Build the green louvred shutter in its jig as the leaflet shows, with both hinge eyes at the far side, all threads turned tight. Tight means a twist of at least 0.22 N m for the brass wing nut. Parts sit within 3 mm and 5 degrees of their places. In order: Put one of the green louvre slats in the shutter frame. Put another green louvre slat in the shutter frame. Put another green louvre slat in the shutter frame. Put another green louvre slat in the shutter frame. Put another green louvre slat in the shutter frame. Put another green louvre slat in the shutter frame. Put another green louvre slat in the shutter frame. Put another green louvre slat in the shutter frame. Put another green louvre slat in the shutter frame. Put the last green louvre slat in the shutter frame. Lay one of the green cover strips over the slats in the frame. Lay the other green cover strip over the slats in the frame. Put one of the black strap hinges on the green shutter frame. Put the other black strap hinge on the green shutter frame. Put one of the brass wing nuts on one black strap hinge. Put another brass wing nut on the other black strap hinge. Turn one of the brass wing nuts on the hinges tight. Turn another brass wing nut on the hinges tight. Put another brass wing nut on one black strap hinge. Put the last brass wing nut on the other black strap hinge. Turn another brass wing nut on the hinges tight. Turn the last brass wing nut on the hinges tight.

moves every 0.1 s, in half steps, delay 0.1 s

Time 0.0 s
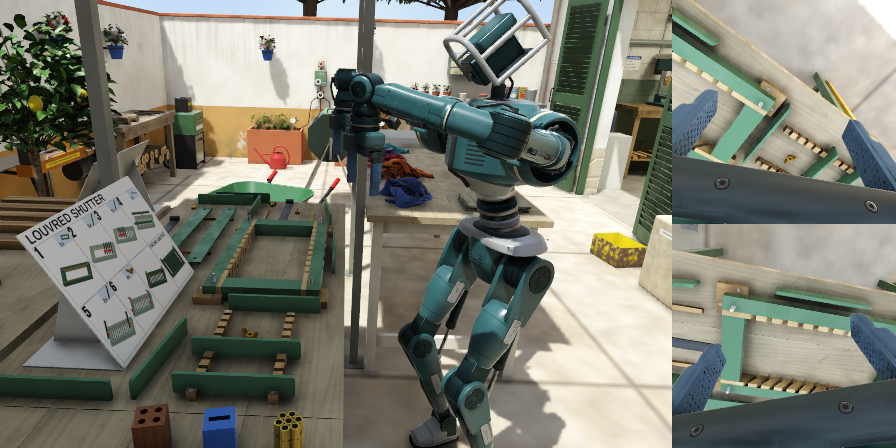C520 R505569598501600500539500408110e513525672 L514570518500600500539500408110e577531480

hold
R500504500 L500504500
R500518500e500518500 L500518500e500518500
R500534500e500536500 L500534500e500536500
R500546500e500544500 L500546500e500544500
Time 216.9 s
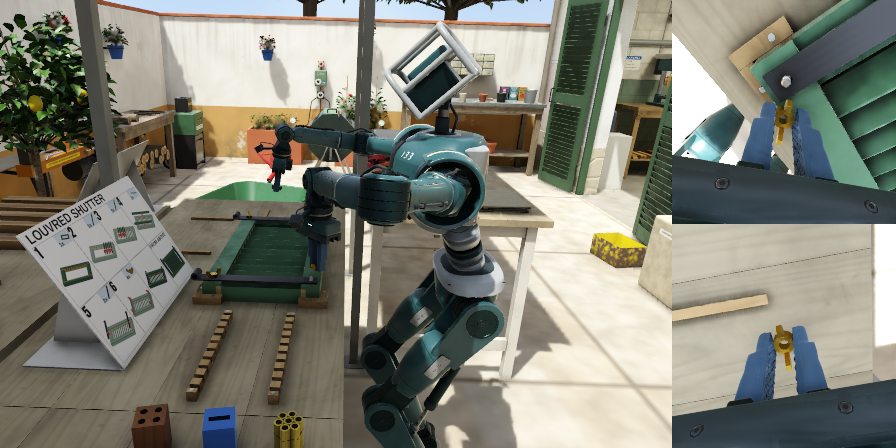C520 R444619683485599507496493600017e525576695 L489621518500600499431501573017e519555450

R569492421489498476500
R567492421488498478500
R567492421488498478500
R567492421490498479500
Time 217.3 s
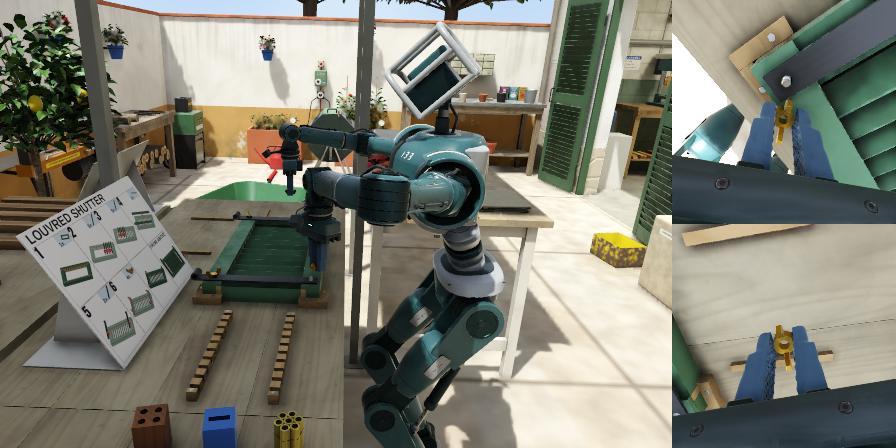C520 R459617666501600498493502600017e526576696 L489621518500600499431501573017e519555450

R567496421492498483500
R564500425495500490500e500500500
R561504427499500497500e502498501
R556506431502500504500
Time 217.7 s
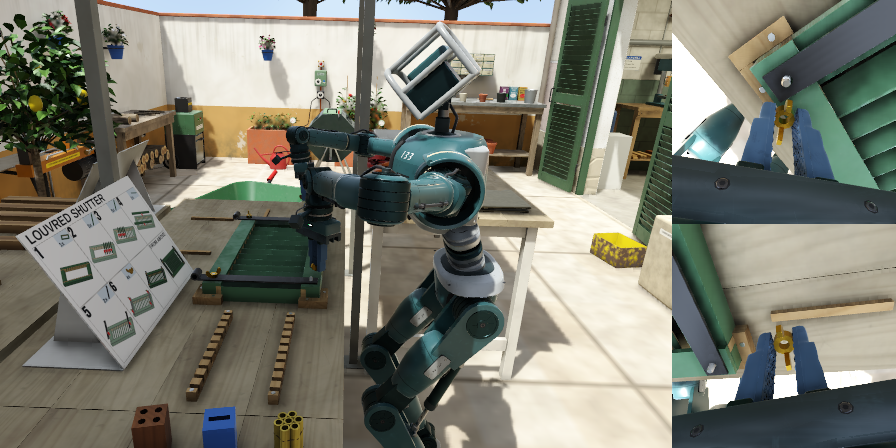C520 R475617647513599493493508599017e526577696 L489621518500600499431501573017e519555450

R553510432504500509500
R551512431504500512500
R550512432504500512500
R548510440505500510500
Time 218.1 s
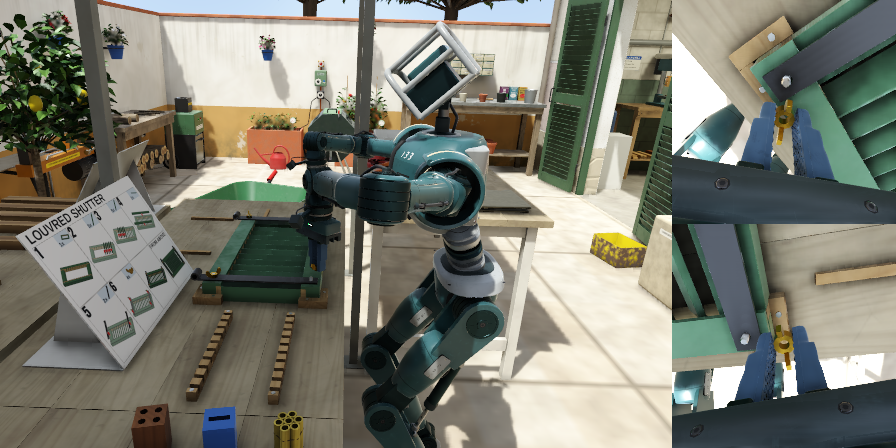C520 R487619631506600497492503600017e525578695 L489621518500600499431501573017e519555450

R539508454505500508500
R525506468502500504500
R511502486
R502500497
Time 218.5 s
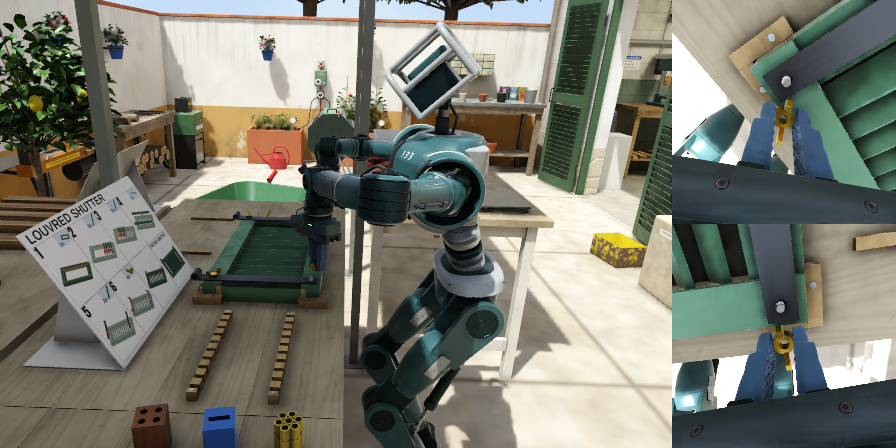C520 R494621622500600500492500600017e520580692 L489621518500600499431501573017e519555450

hold
hold
R493502500502502501500 L496502495500496500500
R485504502502504501500 L490504489500494500500
R476506501500508500500 L486506481502490501500
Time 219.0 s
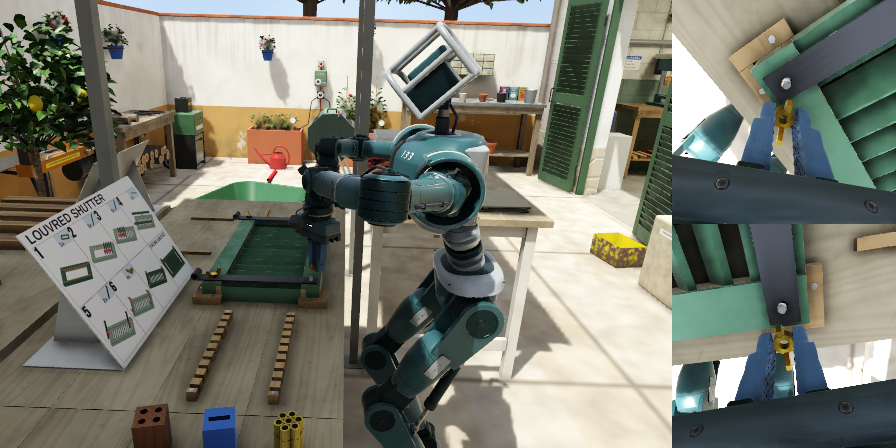C520 R493621622500600501493499600017e519580691 L488621517500600499430501571017e520555450

R471508501499510502500 L483508478502488501500
R478510500499506502500 L489512484500492500500
R487510501500504500500 L494512491
R494510501 L497510498500498500500
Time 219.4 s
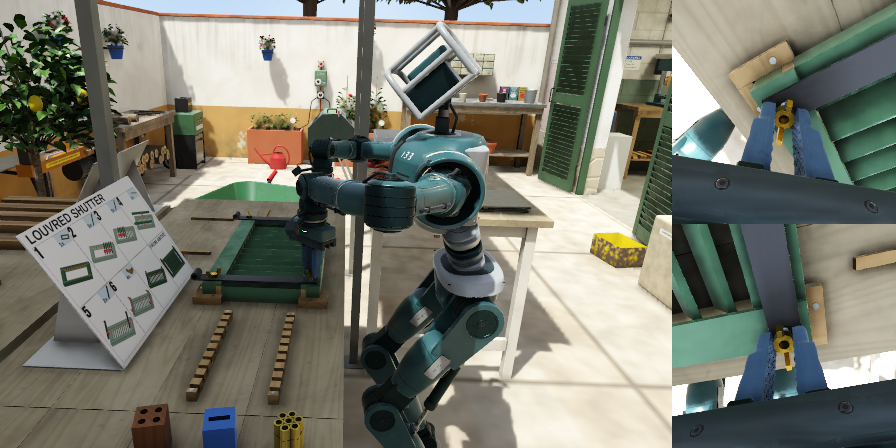C520 R488623623500600500499500600017e518581690 L486623513500600500425500567017e522557448

R498510499 L498508499
R500506500 L500506500
R498502499
L500504500
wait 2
R498502499499520502500 L500504500500520500500
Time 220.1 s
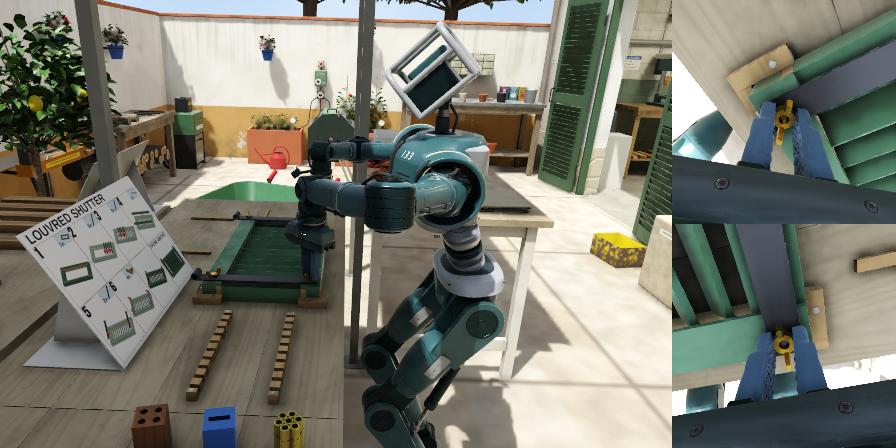C520 R488624623500600500499500600017e518581690 L485624513500600500425500566017e522558448

R498502499499544502500 L500504500500544500500
R500502500500572500500e501496503 L500504500500572500500
R500502500500596500500 L500504500500596500500e499502502
R500502500499608502500 L500504500500608500500
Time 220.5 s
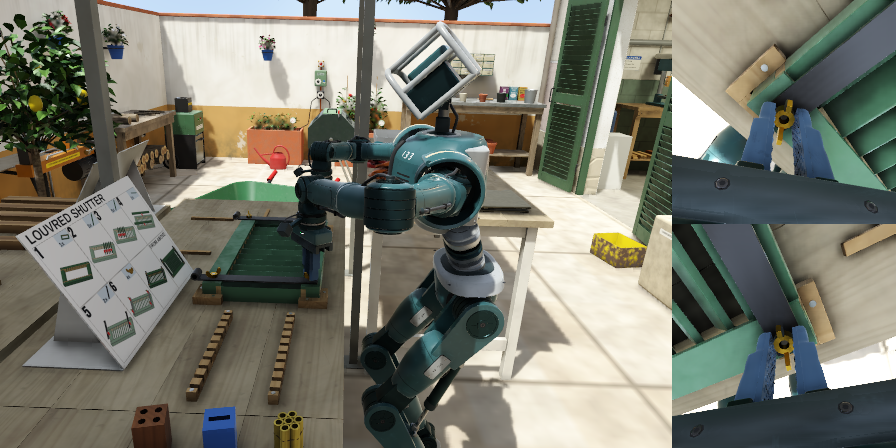C520 R488624623500600501531499595017e518581690 L485624513500600500449500586017e522558448

R500502500497610501500 L500504500500612500500
R500502500498610499500 L500504500500612500500e500500500
R500502500500610500500 L500504500500612500500
R500502500500610500500 L500504500500612500500
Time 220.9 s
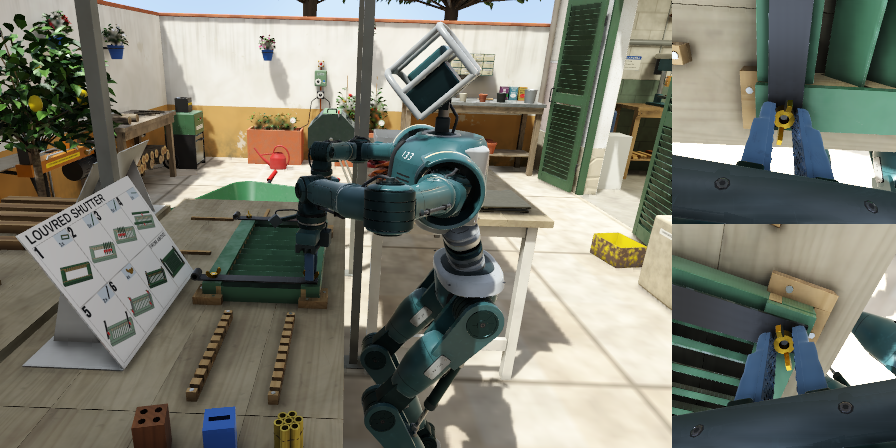C520 R488624623500600500586500552017e519582690 L485625513500600500518500598017e522559448

R502502501500610500500 L500504500500610500500e499502502
R502502501500610500500 L500504500500610500500
R502502501500610500500e502502501 L500504500500612500500
R501502498499610502500 L500504500500612500500
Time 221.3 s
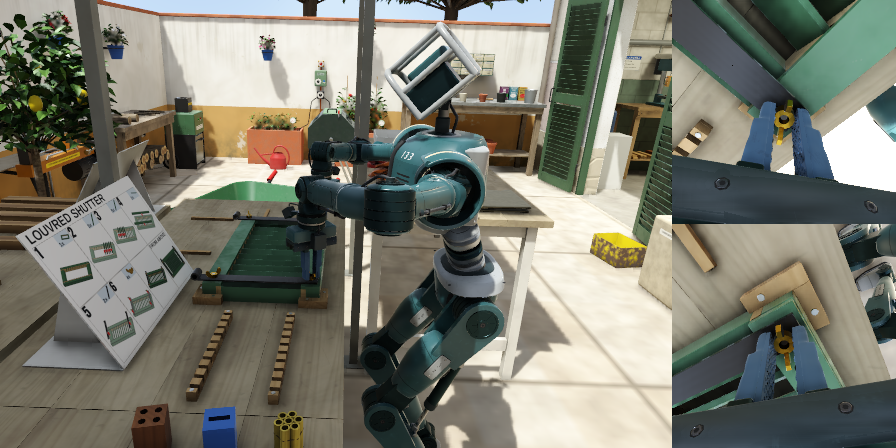C520 R488624623500600500592500460017e519583690 L485625513500600500590500543017e522559448

R501502498499608502500 L500504500500610500500e499500502
R501502498498604499500 L500504500500606500500
R501502498498594499500e500496500 L500504500500596500500
R501502498500566500500 L500504500500568500500
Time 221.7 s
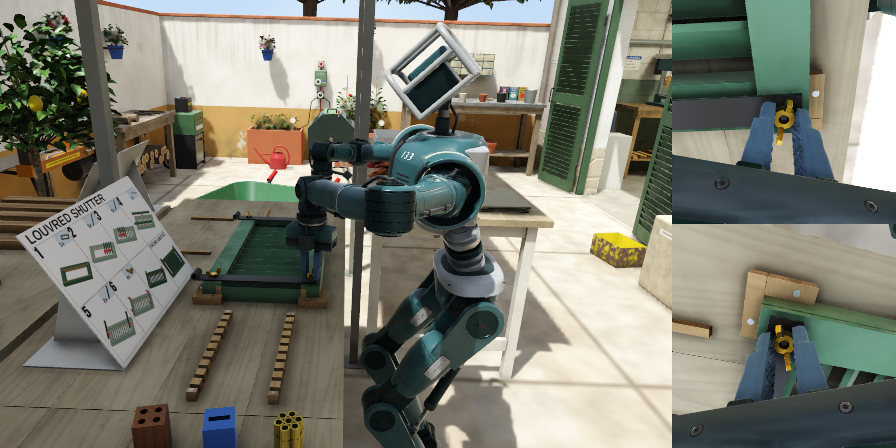C520 R488624623500600500542500409017e519584690 L485625513500600500596500472017e522559448

R501502498500534500524 L500504500500536500524
R501502498498514499500 L500504500500516500500
hold
L500500500
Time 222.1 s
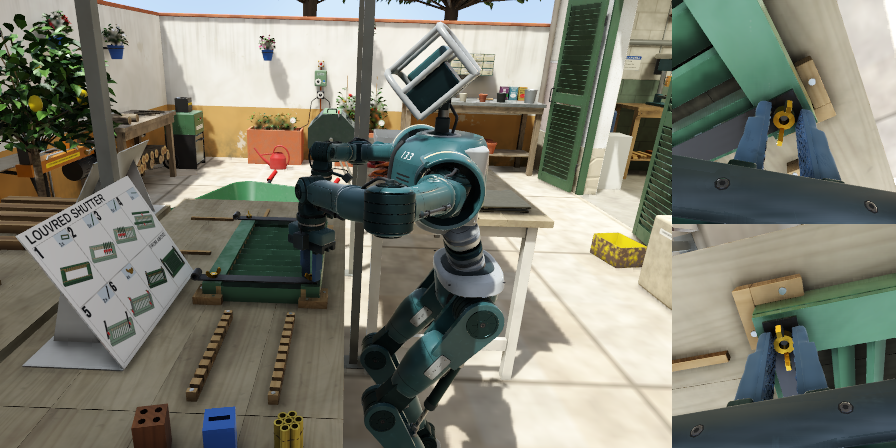C520 R488625623500600500500500400017e519583690 L485625513500600500575500434028e522560448

hold
R500502500
hold
hold
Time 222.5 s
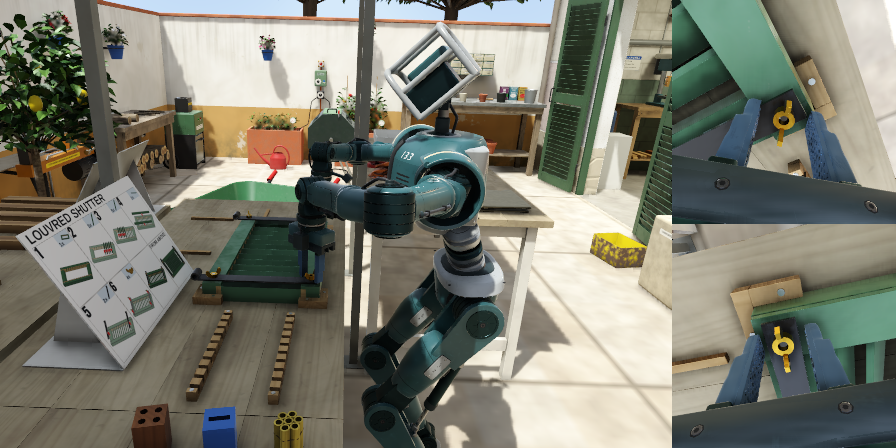C520 R488625623500600500500500400041e519583690 L485625513500600500575500434041e522560448

hold
hold
R498490499 L501490498
R499482497 L504482498
R506486494 L511488502
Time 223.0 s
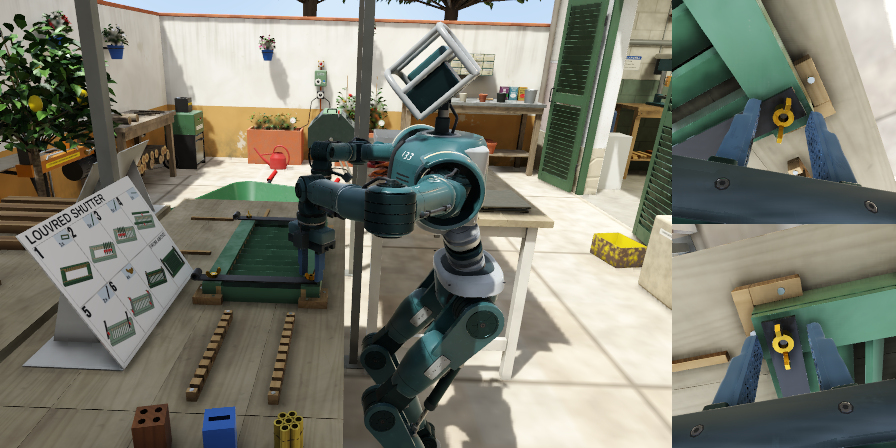C520 R488623623500600500501500400041e518583690 L485624513500600500575500434041e522560447

R514494492 L516496508
R526498486 L527498510
R531500477 L538500507
R523500465 L539500491
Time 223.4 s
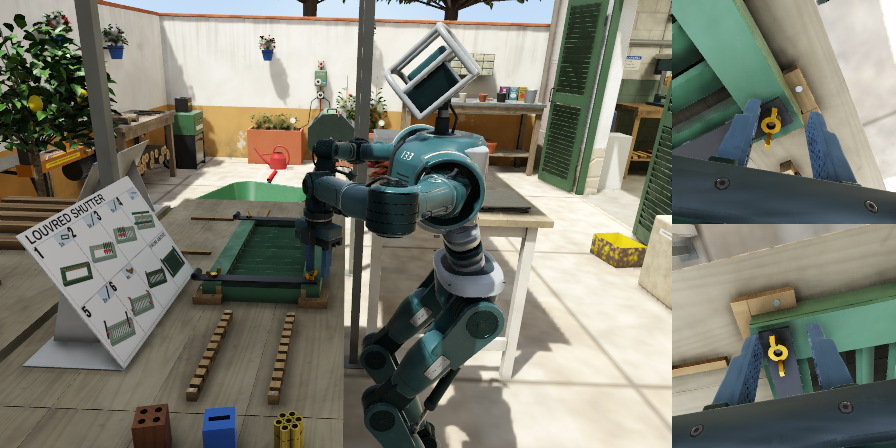C520 R492622620500600500501500400041e518582689 L490622514500600500575500434041e523559447

R504500457 L532500475
R483500463 L516500463
R467500474 L496500457
R459500486 L481500459
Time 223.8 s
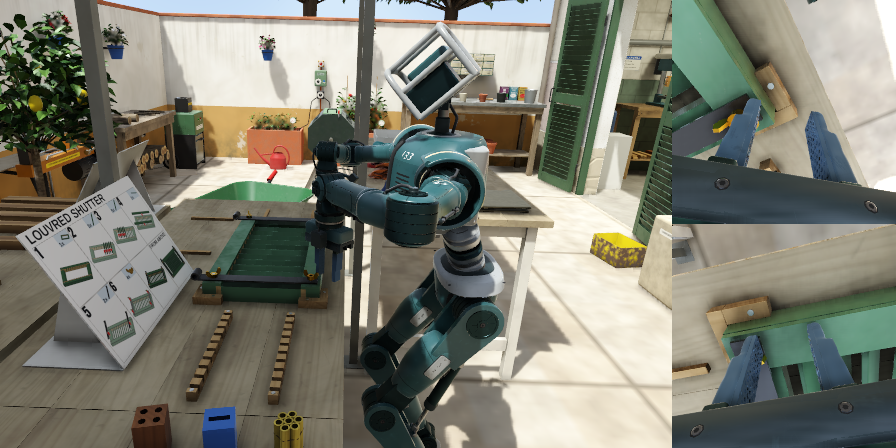C520 R491622613500600500501500400041e511584684 L495622509500600500575500434041e531562443

R457500496 L471502467
R460500515 L464502482e493490503
R471502531 L458500499
R488502542 L459498519
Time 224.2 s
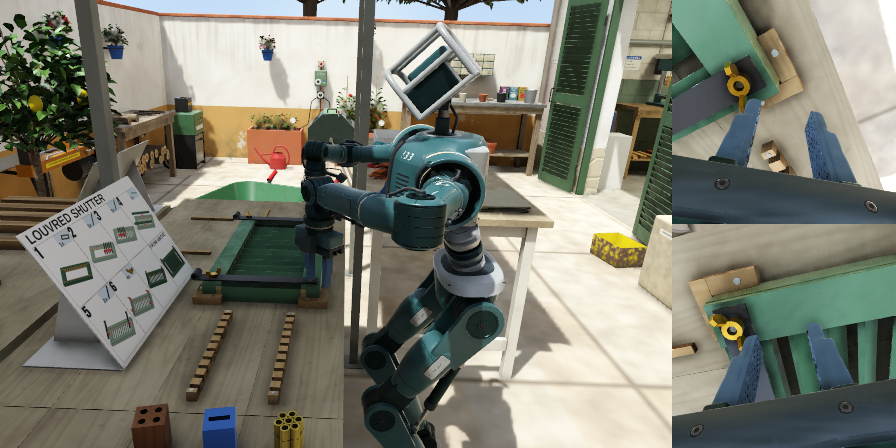C520 R483622613501600500501500400040e509584681 L489623503500600500575500434040e534562442

R504500543 L472500532
R522500533502500501500 L493500538
R538500519 L512500541
R546502506 L526500538
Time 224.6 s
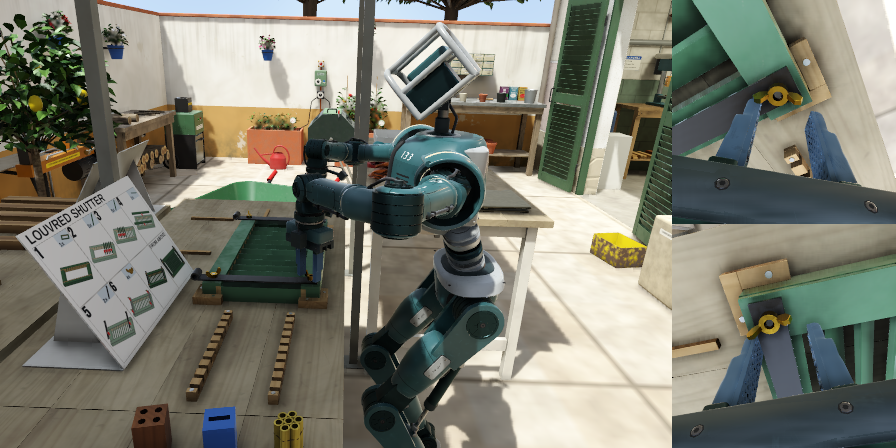C520 R485622621500600500501500400040e515583687 L485623510500600500575500434040e525559446

R544502497 L533500530
R533500481 L539500510
R521500463 L540500490
R505500456 L534500472
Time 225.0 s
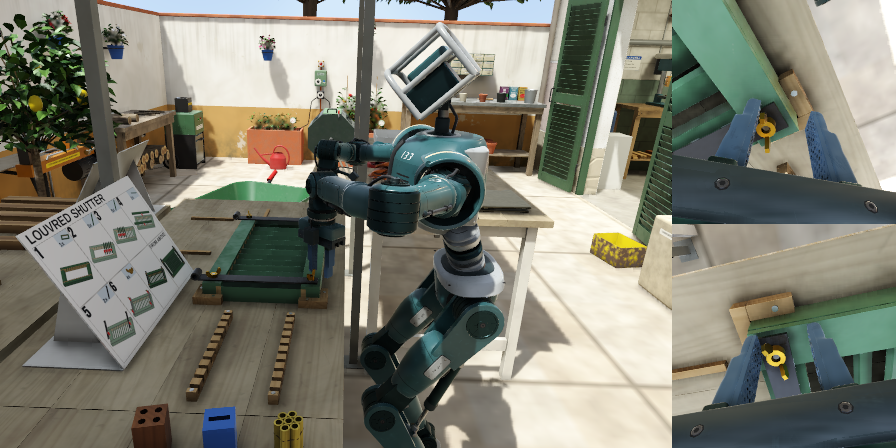C520 R493622619500600500500500400041e517583689 L492622514499600500575500434041e523559447

R489498458 L522500462
R471498472 L502502459
R458500488 L481502462
R454500502e493494496 L467500470
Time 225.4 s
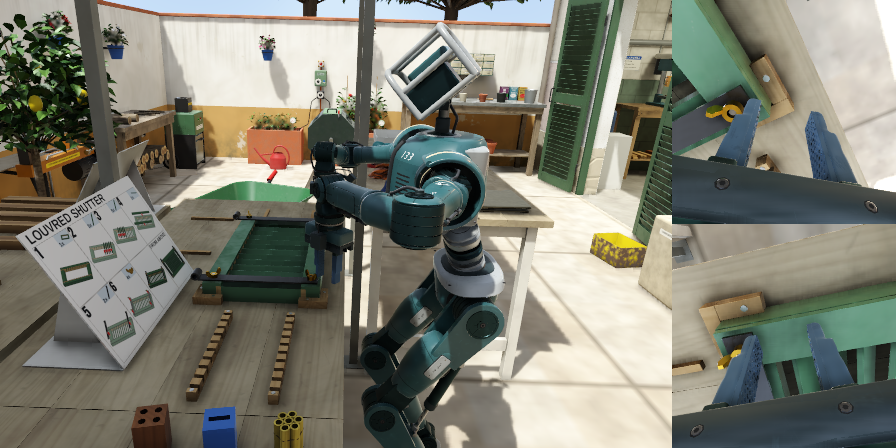C520 R490622612500600501500501400041e510585682 L495622507500600500575501433041e533562442

R456500510e499490502 L461500475
R471500527 L460500496
R488500542 L462500519
R506500542 L474500533
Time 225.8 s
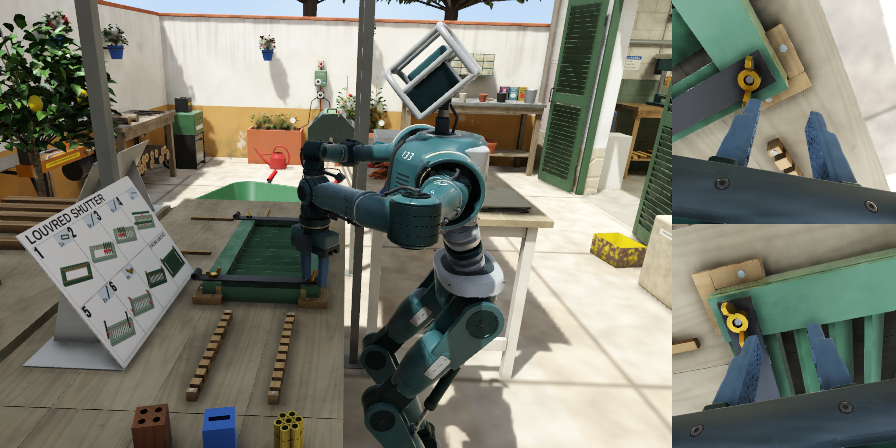C520 R482622614500600500501500400040e510583682 L488623503500600500575500434040e532562442

R522500536 L488500542
R535502523 L508500540e468486520
R541502507 L522500536e484486511
R543500492 L535500527
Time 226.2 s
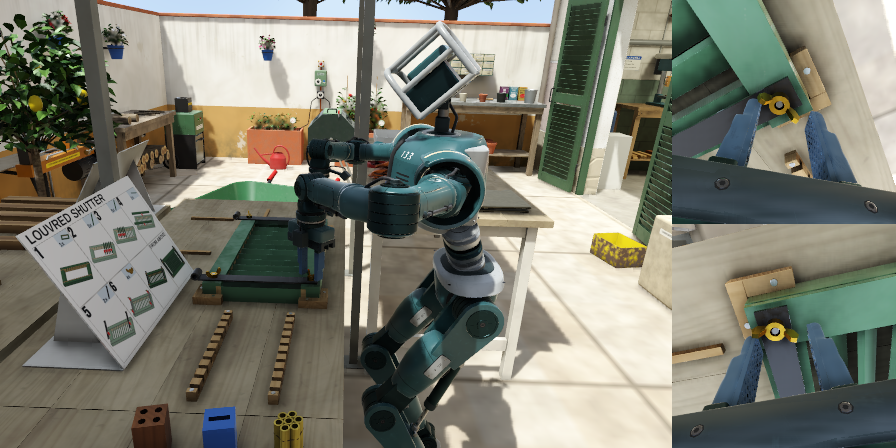C520 R487622621500600500501500400041e517582688 L486623512500600500575500434041e524559447

R540500482 L541500514
R524500466 L539498494
R506500457 L535500475
R484500462 L519502462
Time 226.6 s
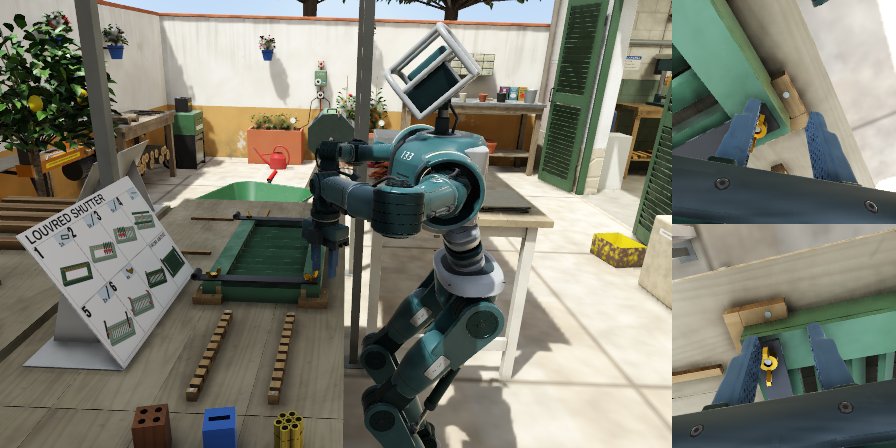C520 R494623616500600501501501400041e515583687 L494622513499600500575501434041e525559446

R468498472 L501500458
R460500484 L484500459
R459500498 L474500467
R461500513 L463500479
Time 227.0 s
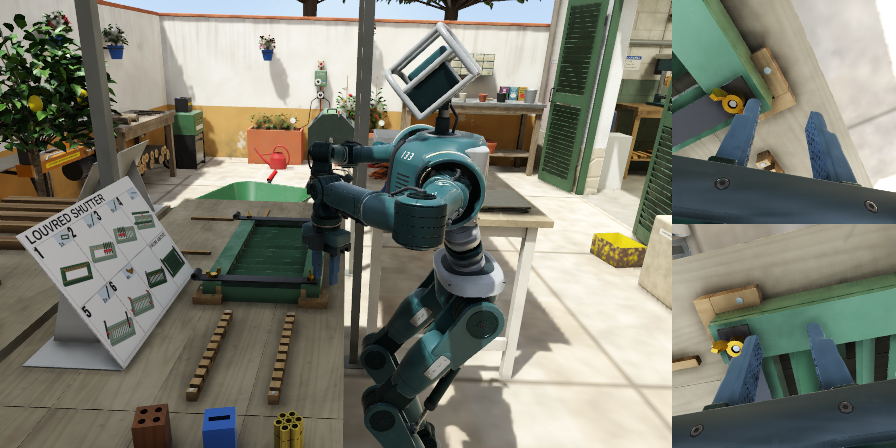C520 R487622612500600500500500400041e509584681 L493623505500600500575500434041e534562442

R468500527 L457502496
R484500540 L460500518
R501502543 L468500532
R521502535 L488500537e464482520
